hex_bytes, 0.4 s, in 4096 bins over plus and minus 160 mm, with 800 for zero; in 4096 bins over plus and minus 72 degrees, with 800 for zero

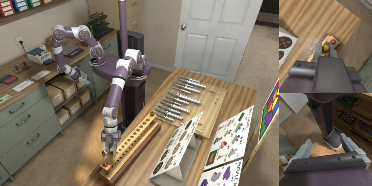R -445 998 1401, 69 68 25, 34 0 -94, 94. L -150 935 639, 0 88 -47, -100 5 9, 25. Base. Camera 1147, 0 63 77, 100 0 0

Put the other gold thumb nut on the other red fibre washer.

8008008008008008000009879A992E80082A8B7D9A800800800
